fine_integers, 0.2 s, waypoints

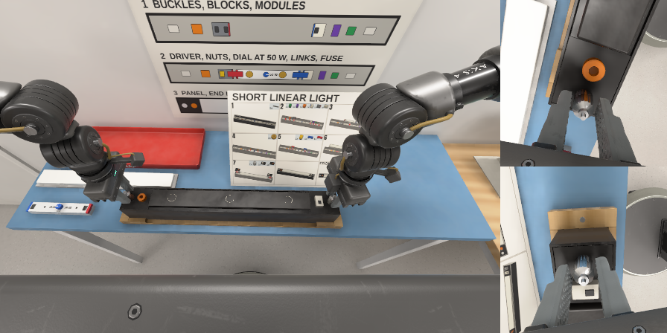R 364 -222 963, 0 0 -100, -99 -15 0, 26. L 376 333 962, 0 0 -100, -100 -5 0, 26. Base. Head 0 57. Camera 120 0 1499, 54 0 -84, 0 -100 0
36356,-22218,96308,23851,-20420,24,2579,37610,33300,96233,-22772,21572,-17,2571,0,0,0,-3,10007

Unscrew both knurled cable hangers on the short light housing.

36376,-22218,96273,20877,-23447,19,979,37644,33340,96168,-19550,24534,-27,1071,67,1,-3,3,10004
